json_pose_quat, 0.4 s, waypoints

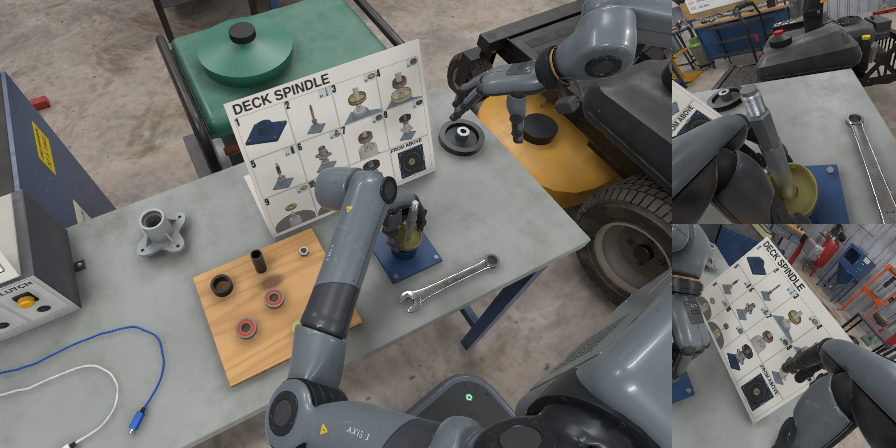R 481 -199 247, 1 0 -100, 94 35 1, 96, tips 17 -13 122, 29 106 123, 6 107 125, -18 107 121. L 460 -19 64, -39 -6 -92, -21 98 3, 34, tips 17 -10 124, 26 -76 125, 6 -45 63, -14 -43 56. Base. Camera 183 351 822, 43 -30 -85, -59 -81 -1
{"right": {"position": [0.481, -0.199, 0.247], "rotation": [0.003, 0.572, 0.820, 0.003], "gripper": 0.096, "thumb": [0.017, -0.013, 0.122], "index": [0.029, 0.106, 0.123], "middle": [0.006, 0.107, 0.125], "ring": [-0.018, 0.107, 0.121]}, "left": {"position": [0.460, -0.019, 0.064], "rotation": [0.199, 0.107, -0.974, 0.007], "gripper": 0.034, "thumb": [0.017, -0.010, 0.124], "index": [0.026, -0.076, 0.125], "middle": [0.006, -0.045, 0.063], "ring": [-0.014, -0.043, 0.056]}, "base": [0.000, 0.000, 0.000]}

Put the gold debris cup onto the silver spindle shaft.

{"right": {"position": [0.481, -0.199, 0.248]}, "left": {"position": [0.459, -0.019, 0.059], "rotation": [0.198, 0.107, -0.974, 0.006], "gripper": 0.019, "thumb": [0.021, -0.031, 0.122], "index": [0.024, -0.057, 0.120], "ring": [-0.013, -0.042, 0.056]}}
